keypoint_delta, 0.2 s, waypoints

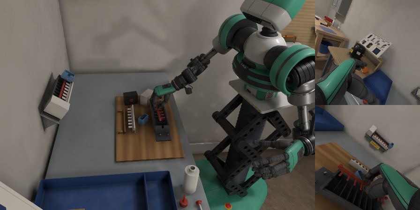R 33 769 1068, -24 97 -3, -96 -24 -13, 3, tips 16 38 124, 25 55 125, 7 56 125, -10 42 56, -22 42 51. L 326 571 572, -91 32 27, 32 11 94, 96, tips 15 12 123, 21 -106 124, 4 -106 125, -13 -107 122, -28 -104 102. Base. Camera 866, 3 58 82, 100 -5 0

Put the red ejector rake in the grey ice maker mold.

R515513502496500499505502501t503526488i496487494m498487493r500500501l500500501 L500500500 B500500500
